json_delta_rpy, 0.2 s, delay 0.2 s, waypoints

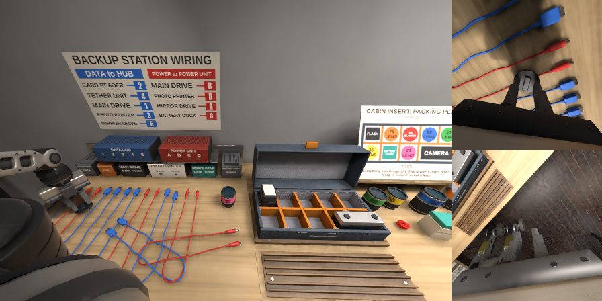R 330 -351 272, 0 0 -100, 0 -100 0, 22. L 133 685 26, -1 0 -100, 99 -11 -1, 28. Base. Head 31 34. Camera 115 46 505, 70 43 -57, 52 -85 0

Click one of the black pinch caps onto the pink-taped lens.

{"right": {"rotation": {"roll": 0.0, "pitch": 0.0, "yaw": 0.6}}, "left": {"position": {"x": -0.1, "y": -0.1, "z": -3.3}, "rotation": {"roll": 0.1, "pitch": 0.0, "yaw": -0.5}}, "head": {"pan": -0.1, "tilt": 0.0}}
